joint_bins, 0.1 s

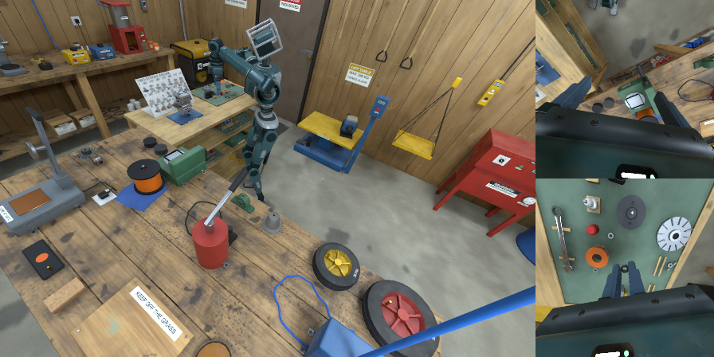R joints 39 96 -58 69 -79 75 -89, 301 -685 995, 0 0 -100, 89 -46 0, 14. L joints 151 56 -118 87 -59 115 -150, 390 357 1351, 0 0 -100, 0 100 0, 110. Torso joints 487. Base. Camera 491 1623 1887, -26 -67 -69, -96 25 12

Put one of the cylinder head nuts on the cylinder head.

132 122 137 138 119 138 123 1 128 128 128 128 128 128 128 255 128 128 128 128
